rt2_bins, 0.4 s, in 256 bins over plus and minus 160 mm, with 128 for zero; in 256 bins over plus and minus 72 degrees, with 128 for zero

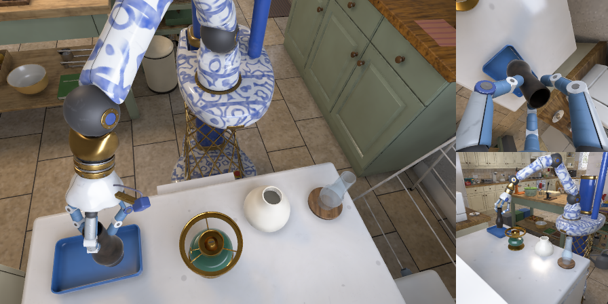R 587 -302 205, 43 -21 -88, 40 -83 40, 34, tips 0 -24 146, 21 12 146, -23 13 146. Base. Camera 767 -110 729, -54 13 -83, 15 99 6

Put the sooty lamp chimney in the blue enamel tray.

0 126 92 110 131 132 122 220 128 128 128 128 128 128 128 128 128 128 128 128
